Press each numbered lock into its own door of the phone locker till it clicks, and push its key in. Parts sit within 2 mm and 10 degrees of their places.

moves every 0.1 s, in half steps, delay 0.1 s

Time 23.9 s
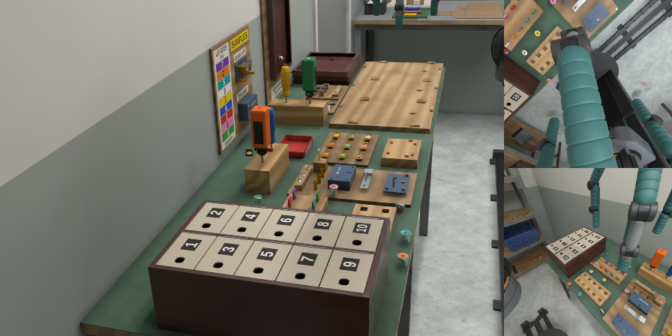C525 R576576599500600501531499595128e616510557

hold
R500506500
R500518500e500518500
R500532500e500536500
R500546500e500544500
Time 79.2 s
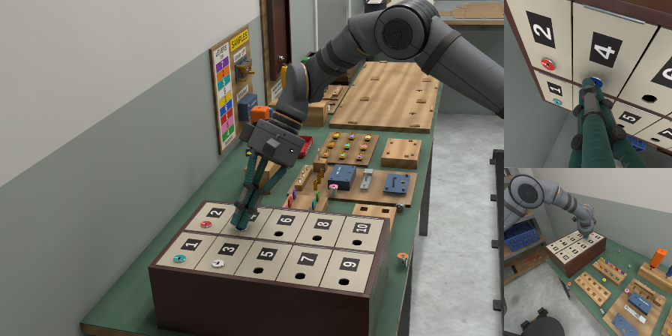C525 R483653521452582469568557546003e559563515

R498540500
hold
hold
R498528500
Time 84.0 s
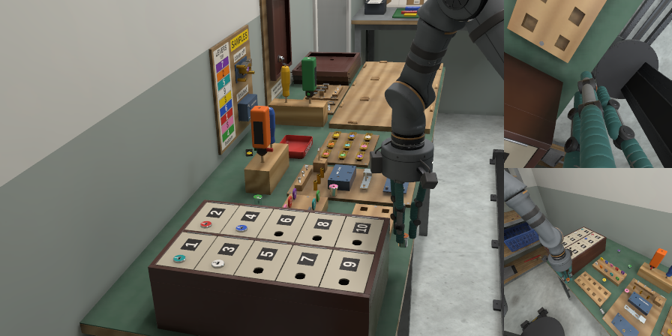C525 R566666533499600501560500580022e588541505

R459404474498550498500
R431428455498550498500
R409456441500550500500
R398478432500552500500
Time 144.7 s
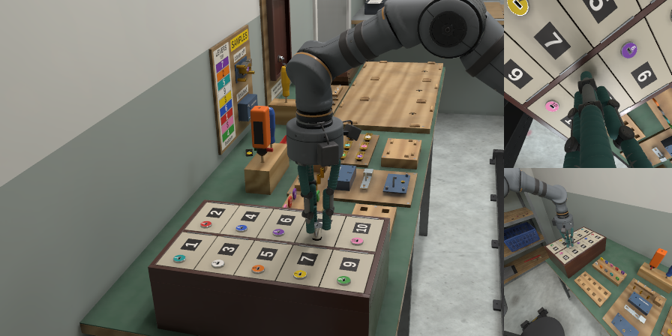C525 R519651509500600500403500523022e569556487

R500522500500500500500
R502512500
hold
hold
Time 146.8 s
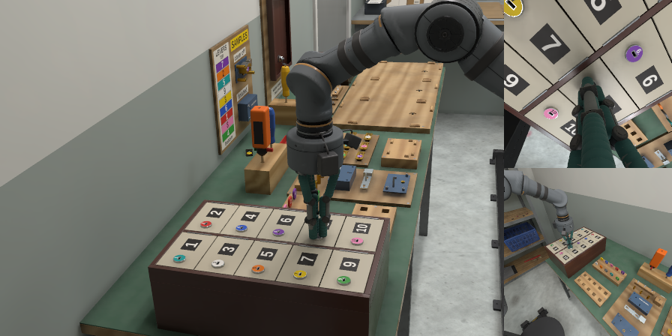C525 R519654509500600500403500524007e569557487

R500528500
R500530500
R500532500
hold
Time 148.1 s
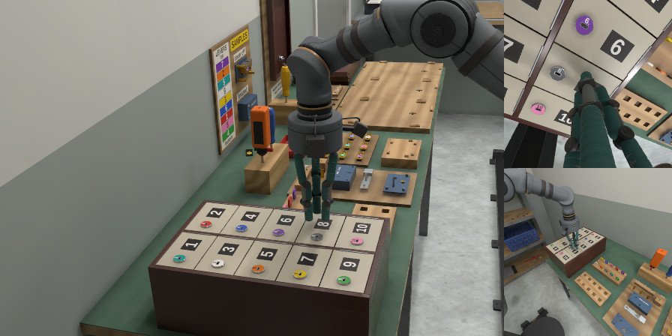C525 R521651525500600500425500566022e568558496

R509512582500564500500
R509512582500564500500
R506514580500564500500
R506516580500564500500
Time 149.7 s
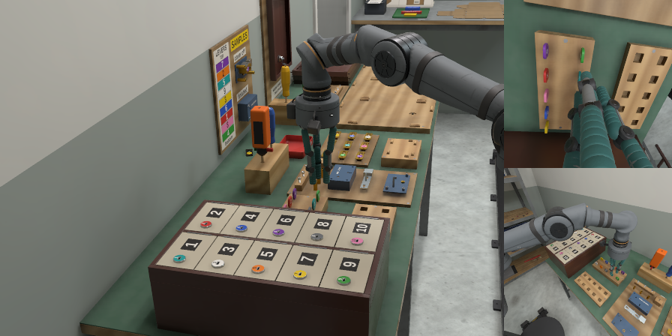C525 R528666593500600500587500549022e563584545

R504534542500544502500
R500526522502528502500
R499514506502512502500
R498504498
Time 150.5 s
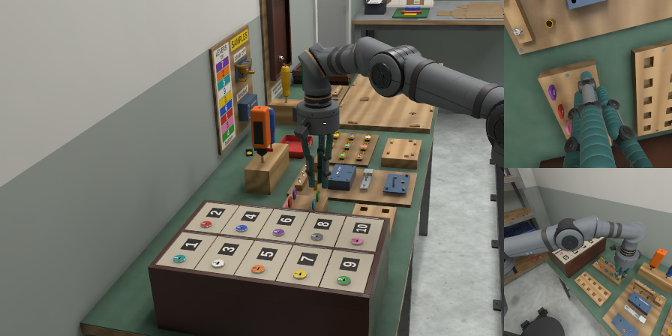C525 R529673601500600500598500520022e564592554

R498510502
R498522504
R498530502
R500532502
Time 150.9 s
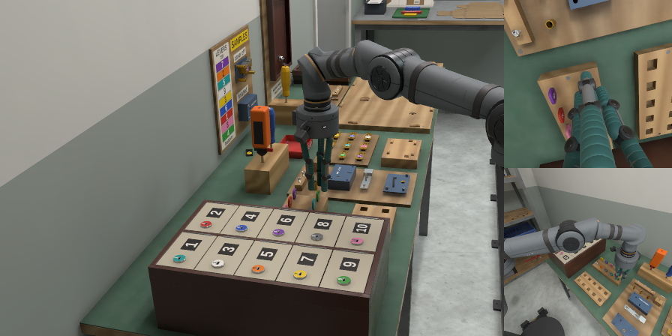C525 R529677601500600499598500521022e563595555

R500524500
R500516500502500500478
hold
R500502500500500500500
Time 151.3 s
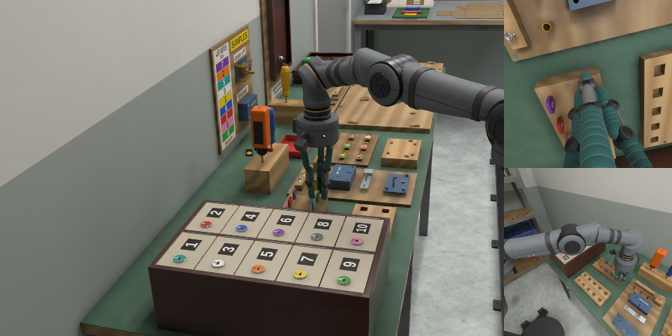C525 R529681601500600500598500521017e563597554

hold
hold
hold
hold
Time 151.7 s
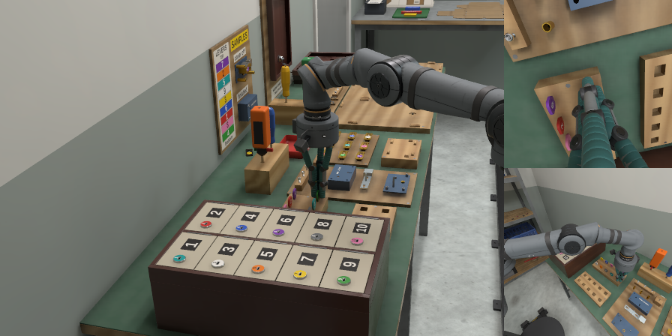C525 R529681602500600500598500521006e563597555

hold
hold
hold
R500488500
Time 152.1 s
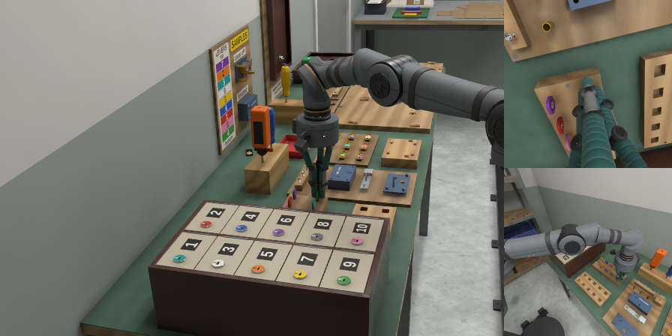C525 R529681601500600500598500521006e563597555

R500470500
R500444496
R501424488e502456486
R500410464
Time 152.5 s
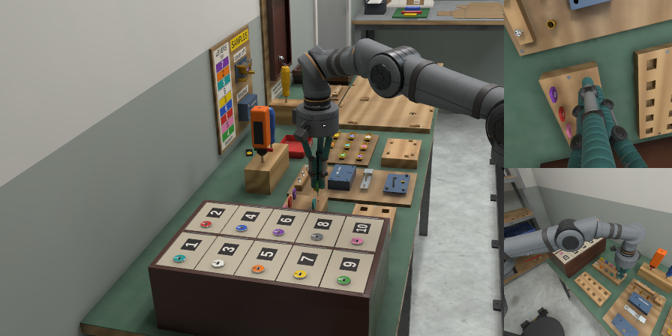C525 R529669601500600500598500521006e564590553

R500404440
R499418412500502498500
R501438393
R502458383
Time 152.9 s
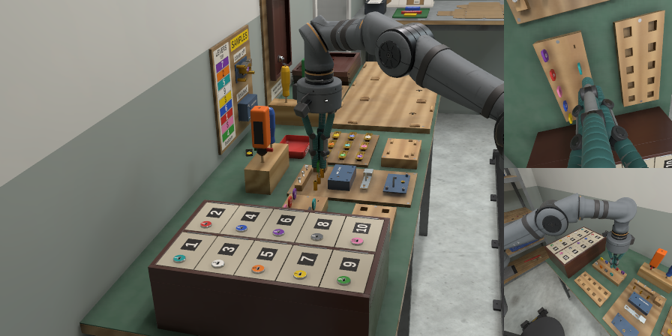C525 R529653586499600501598501520006e565579542

R501474377e513464400
R501484375e516474402
R501490373
R501492373498502498500
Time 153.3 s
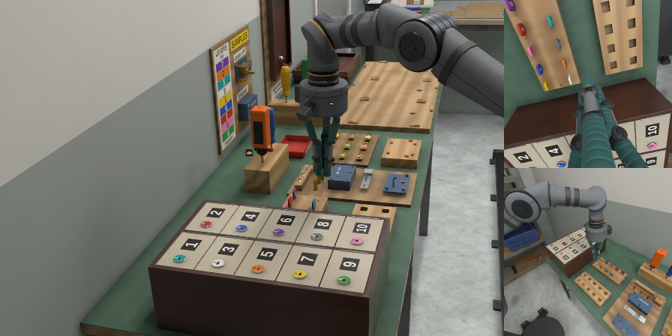C525 R529647557499600501598501520006e570568514

R501494375
R501492375
R501492375e526482419
R501492375e528486421
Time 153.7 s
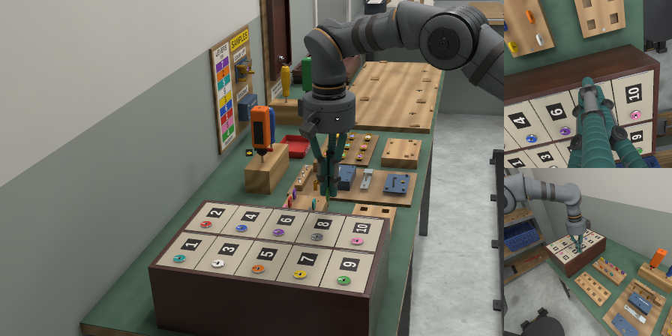C525 R528646530499600501598501519006e576563495

R503492375e526484425
R501492377500502498500e524486427
R501494377
R501494377
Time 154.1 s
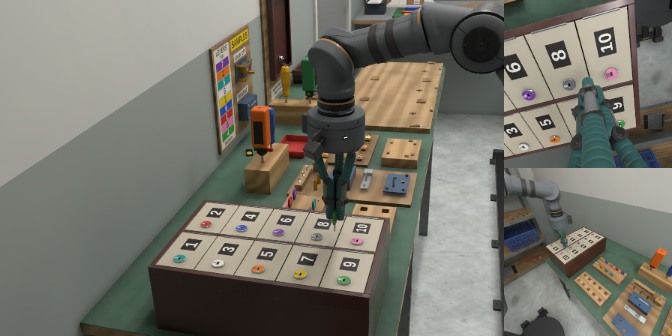C525 R528644502500600501598500518006e582560478

R499496379e515480436
R500502391e506478445
R500508409
R500510442498502500500
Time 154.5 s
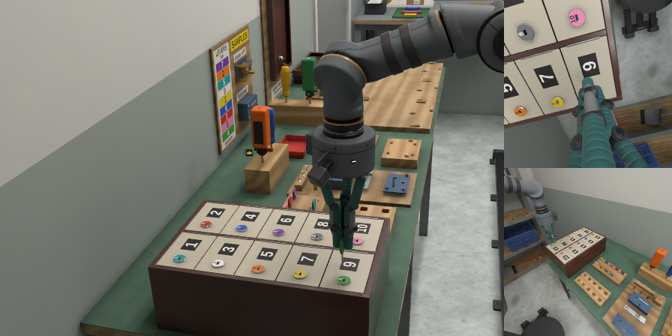C525 R528644481500600501598500518006e584557468

R501510474
R499504494
R500502500
hold
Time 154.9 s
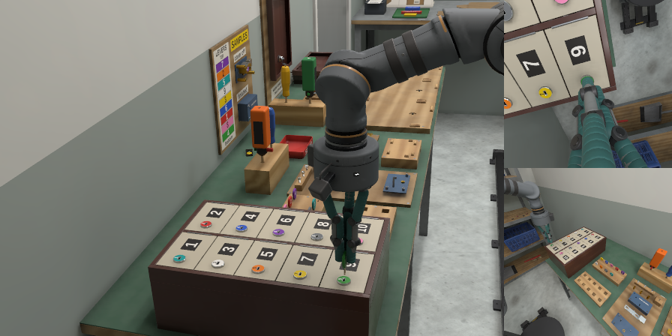C525 R528645475500600500599500517006e584557464

hold
hold
R498504502
R496508502
R496510500
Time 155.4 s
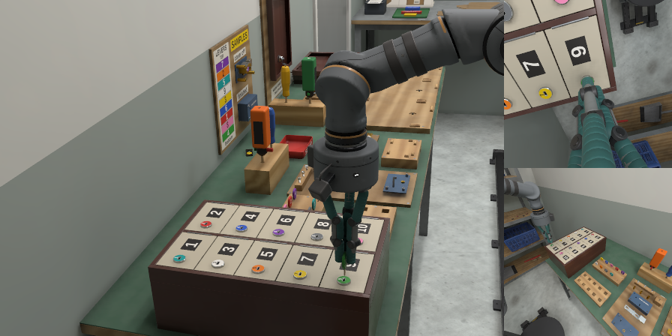C525 R528646475500600500599500517006e584557464

R498510500
R500510500
R502512500
R500512500
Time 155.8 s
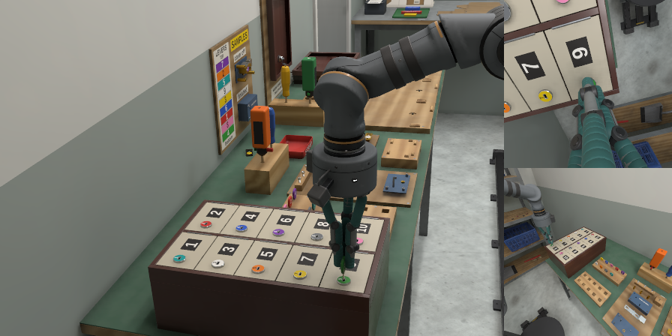C525 R528649475500600500598500517006e584558465

R500510500
R500510500
R500512500
R500512500
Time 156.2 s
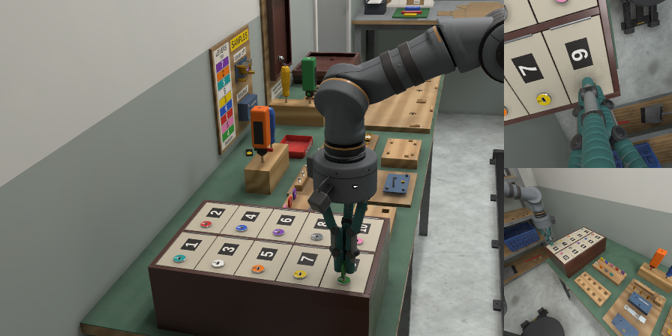C525 R528651475500600500598500517006e583559465

R500510500
hold
hold
R500500500
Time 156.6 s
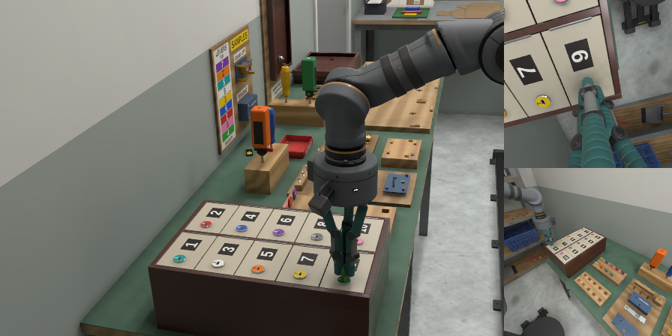C525 R528652475500600500599500517006e583560465

hold
hold
hold
R500500500500500500515
hold
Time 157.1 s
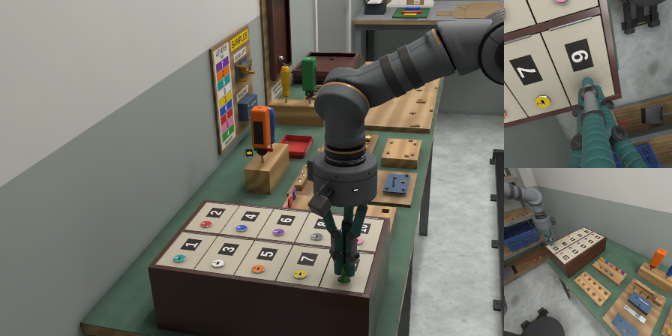C525 R528652475500600500599500517006e583560465

hold
hold
hold
hold
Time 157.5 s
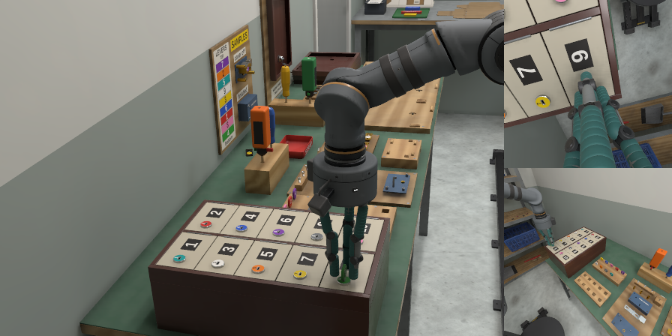C525 R528652475500600500599500517021e583560465

R500496500
R500486500
R498470504500500500514e500476500
R499452510500502500500
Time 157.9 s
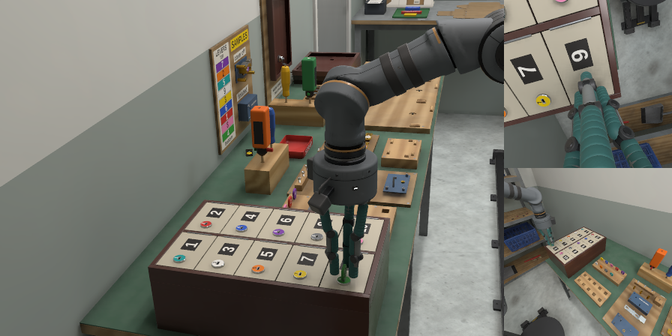C525 R528651475500600500598500517021e583559465

R495448531500506502500
R491460569500508502500
R487480602500510504500
R482500619500512504500
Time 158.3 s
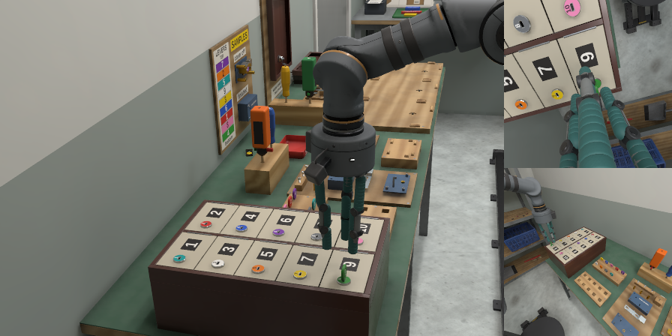C525 R527640486498600501599502513035e583553471

R485514620500514504500
R485524620500514504500
R485528620503512506500
R484530618503512506500e475534569
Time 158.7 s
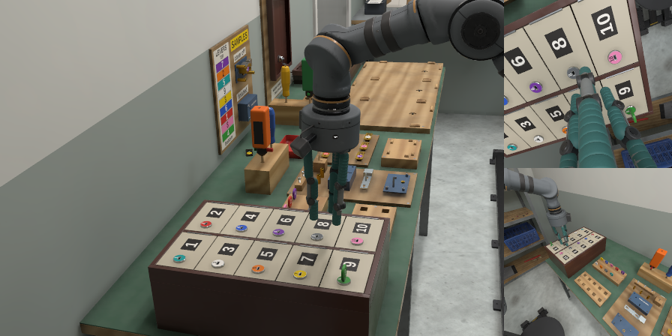C525 R523644512495600501600505503035e577557486

R484528618501512506500e475538571
R484528618501512506500e474538575
R484530618501512506500
R484532618503512506500
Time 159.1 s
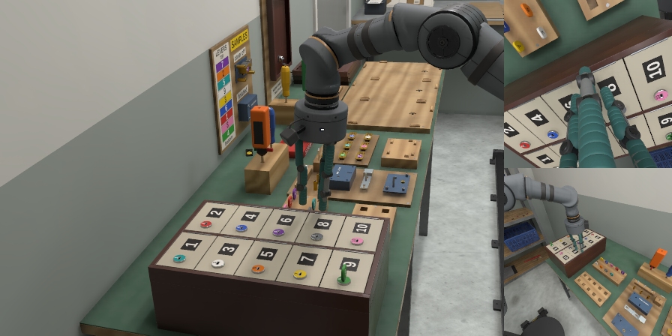C525 R520650538492600502599508494035e571565503

R484530618503512506500
R484528616501512506500
R484530618501514506500
R484530618501512508500
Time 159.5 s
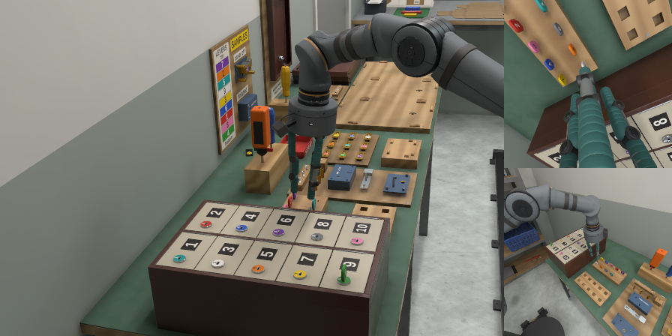C525 R518657564490599503598511484035e565574523

R482530619501512508500
R482532617501512508500e486556596
R484536612501512506500e492558591
R487536600503512506500e495556581
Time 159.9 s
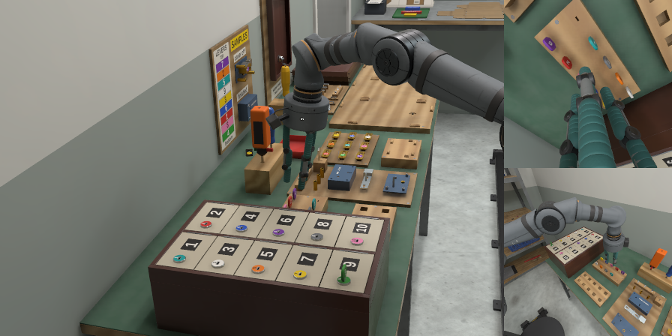C525 R515664590486599504596514475035e561586545

R488530578503510506500e499542564
R491522543
R492514517500502504500
hold
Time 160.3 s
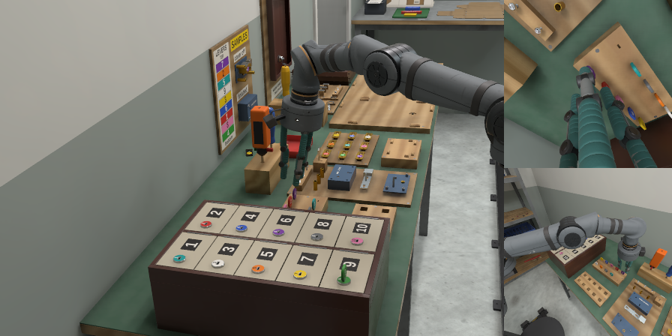C525 R513670605485599505594516470035e561592555

hold
hold
hold
R496518500
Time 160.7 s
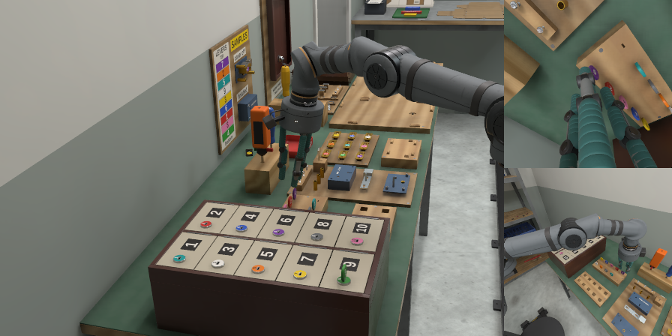C525 R513670605484599505594517470035e561592555

R494536501
R494540501
R496534500
R500524500
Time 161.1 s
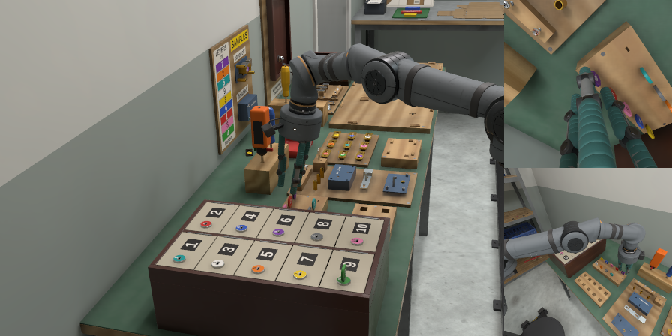C525 R512676605484599505594517470035e561596556

R500516500500500502489
R500508500
hold
hold
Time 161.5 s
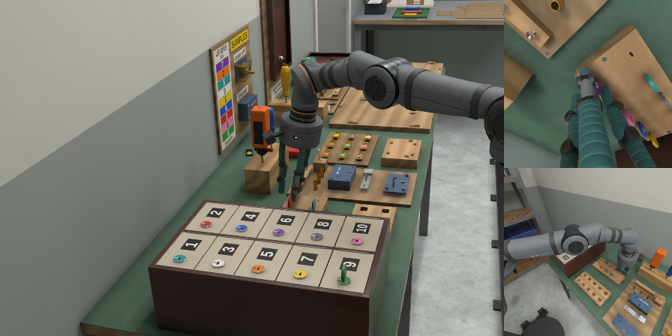C525 R512680605483598505594518469031e561599556

hold
hold
hold
R500500500500500500507
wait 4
R500486500
R500468500
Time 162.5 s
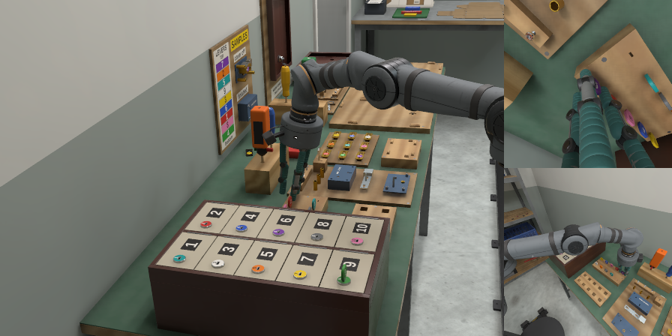C525 R512680605483598505594518469028e561598555

R499444494
R498426482
R493416452
R490416423500500498500e495442430
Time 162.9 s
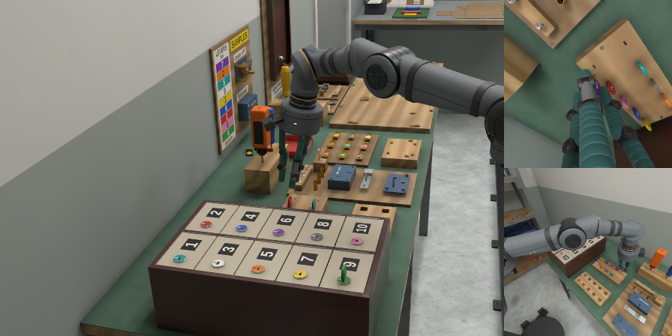C525 R511667602482598505593518469028e561587550

R487430399
R486448387
R483464381
R483472379
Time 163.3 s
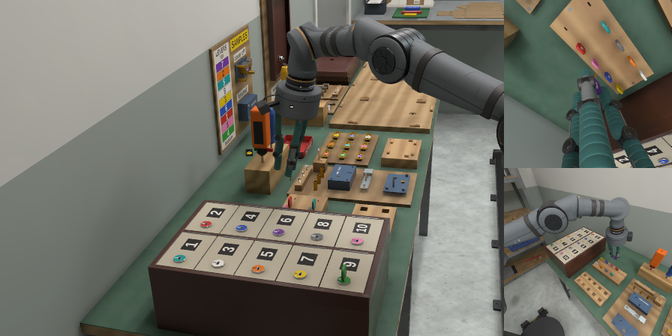C525 R508653580482598506593519470028e561577530

R485476377
R485480375
R483482375
R483482377e505482417
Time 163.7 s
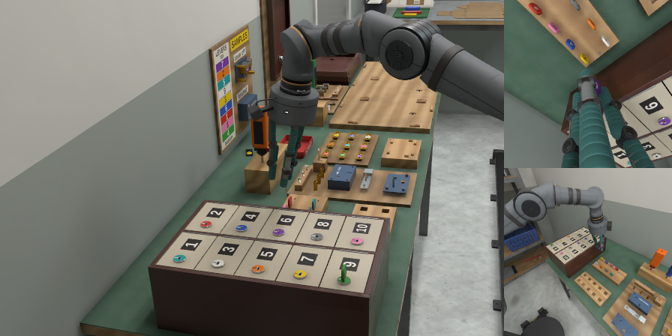C525 R504648553483598506593518469028e563570509

R485482379e507490419
R485486379
R486492389
R488500409
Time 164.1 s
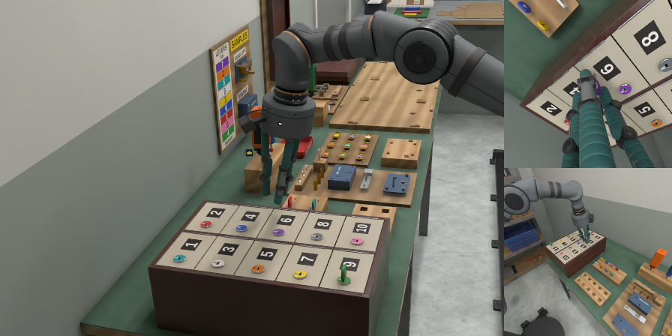C525 R501644527483598506593518469028e565567492

R492504445
R495508474
R499506492
hold
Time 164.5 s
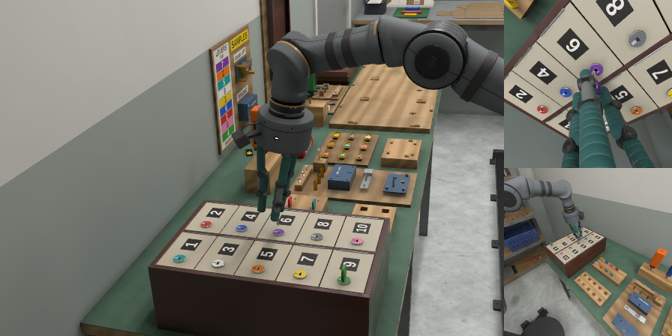C525 R499645517483598506594518469028e565567488

R500500500500502500500
hold
hold
hold
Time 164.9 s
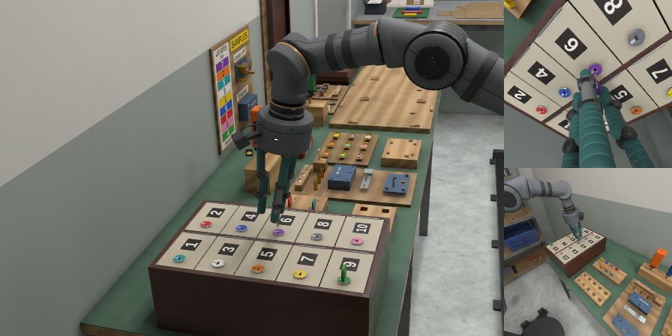C525 R499645516483598506593518469028e565567487

R500504500
R500508500
R500510500
R500510500
R500510500
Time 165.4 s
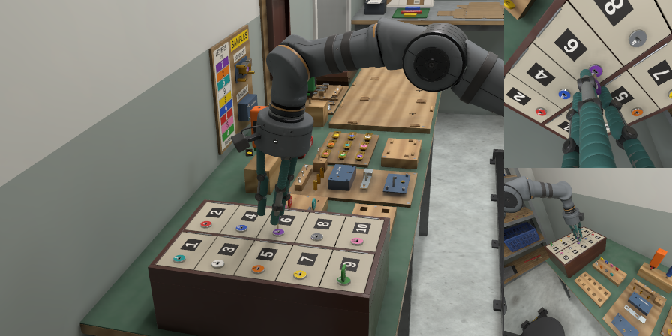C525 R499647516483598506593518469028e565568487

R500512500
R502512500
R500510502
R500510502
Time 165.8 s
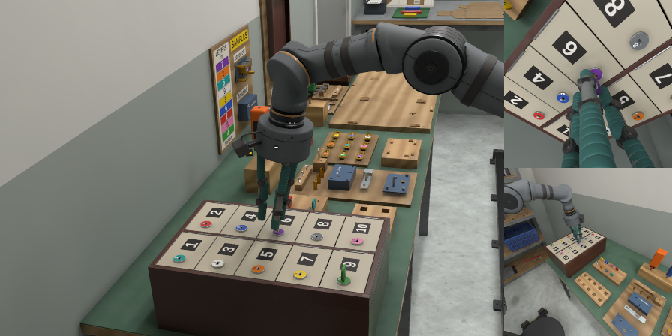C525 R499649516483598506593518469028e565569487

R500510500
R500512500
R500510500
R500506500
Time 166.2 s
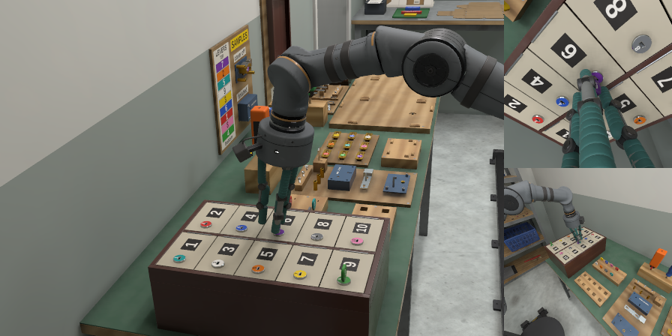C525 R499652516483598506593518468028e564571488

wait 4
R500502500500500500510
R500502500500500500508
hold
hold
hold
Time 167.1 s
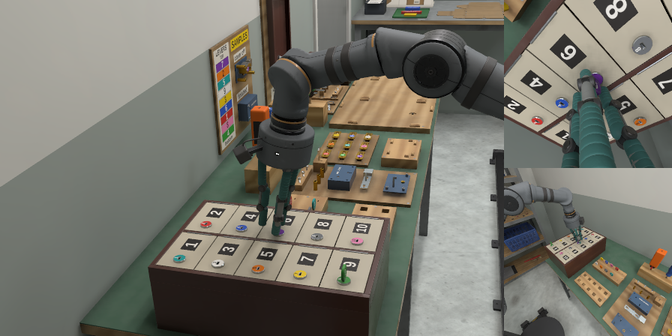C525 R499652516483598506593518468028e565571488

hold
hold
hold
R500492500
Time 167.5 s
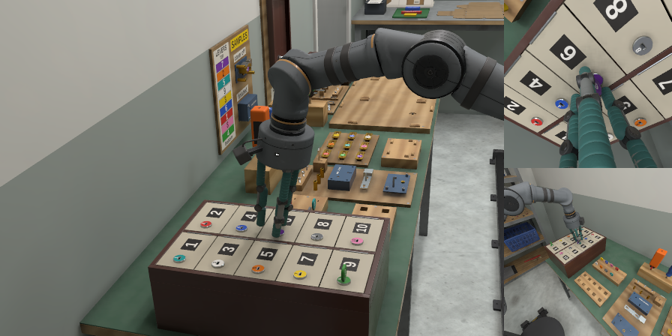C525 R499652516483598506593518468036e565571488

R500480500
R500468504
R503460514
R512470541500500504500
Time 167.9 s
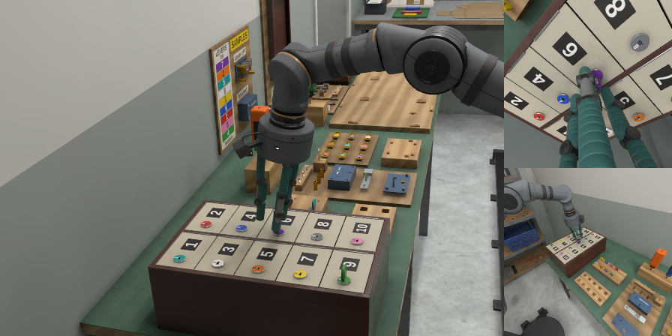C525 R499647517483598506593518469036e565567488

R526492578503498506500
R535512603503500508500
R538526613503500510500
R538534613503500510500e528526559
